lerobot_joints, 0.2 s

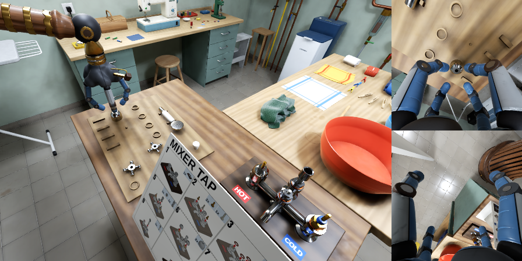R joints -36 104 81 116 73 92 9, 557 -415 323, 0 0 -100, 0 100 0, 195, tips 0 -110 179, 109 0 179, 0 109 179, -109 0 179. L joints 106 93 -104 105 -91 76 -87, 395 736 87, -1 -1 -100, 7 -100 1, 57, tips 0 38 178, 39 0 179, 0 -38 179, -39 0 179. Torso joints 347. Base. Camera 439 43 569, 32 62 -71, 91 -41 4
{"right_j1.pos": -36.4, "right_j2.pos": 104.0, "right_j3.pos": 80.6, "right_j4.pos": 116.3, "right_j5.pos": 73.4, "right_j6.pos": 92.1, "right_j7.pos": 8.7, "right_grip.pos": 100, "right_thumb_x.pos": 0.0, "right_thumb_y.pos": -109.6, "right_thumb_z.pos": 178.9, "right_index_x.pos": 109.4, "right_index_y.pos": 0.0, "right_index_z.pos": 179.0, "right_middle_x.pos": 0.0, "right_middle_y.pos": 109.4, "right_middle_z.pos": 179.0, "right_ring_x.pos": -109.4, "right_ring_y.pos": 0.0, "right_ring_z.pos": 179.0, "left_j1.pos": 106.2, "left_j2.pos": 92.6, "left_j3.pos": -104.0, "left_j4.pos": 104.8, "left_j5.pos": -90.7, "left_j6.pos": 76.0, "left_j7.pos": -87.4, "left_grip.pos": 29, "left_thumb_x.pos": 0.0, "left_thumb_y.pos": 38.1, "left_thumb_z.pos": 178.3, "left_index_x.pos": 38.5, "left_index_y.pos": 0.2, "left_index_z.pos": 179.0, "left_middle_x.pos": -0.4, "left_middle_y.pos": -38.4, "left_middle_z.pos": 178.9, "left_ring_x.pos": -38.7, "left_ring_y.pos": 0.5, "left_ring_z.pos": 179.1, "t1.pos": 347.1, "forward.pos": 0.0, "left.pos": 0.0, "turn_left.pos": 0.0}

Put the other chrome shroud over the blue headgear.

{"right_j1.pos": -36.4, "right_j2.pos": 104.0, "right_j3.pos": 80.5, "right_j4.pos": 116.3, "right_j5.pos": 73.4, "right_j6.pos": 92.1, "right_j7.pos": 8.6, "right_grip.pos": 100, "right_thumb_x.pos": 0.0, "right_thumb_y.pos": -109.6, "right_thumb_z.pos": 178.9, "right_index_x.pos": 109.4, "right_index_y.pos": 0.0, "right_index_z.pos": 179.0, "right_middle_x.pos": 0.0, "right_middle_y.pos": 109.4, "right_middle_z.pos": 179.0, "right_ring_x.pos": -109.4, "right_ring_y.pos": 0.0, "right_ring_z.pos": 179.0, "left_j1.pos": 106.3, "left_j2.pos": 92.3, "left_j3.pos": -104.7, "left_j4.pos": 105.1, "left_j5.pos": -92.0, "left_j6.pos": 75.2, "left_j7.pos": -86.6, "left_grip.pos": 29, "left_thumb_x.pos": 0.0, "left_thumb_y.pos": 38.2, "left_thumb_z.pos": 178.3, "left_index_x.pos": 38.6, "left_index_y.pos": 0.2, "left_index_z.pos": 179.0, "left_middle_x.pos": -0.4, "left_middle_y.pos": -38.5, "left_middle_z.pos": 178.9, "left_ring_x.pos": -38.8, "left_ring_y.pos": 0.5, "left_ring_z.pos": 179.1, "t1.pos": 347.2, "forward.pos": 0.0, "left.pos": 0.1, "turn_left.pos": 0.0}
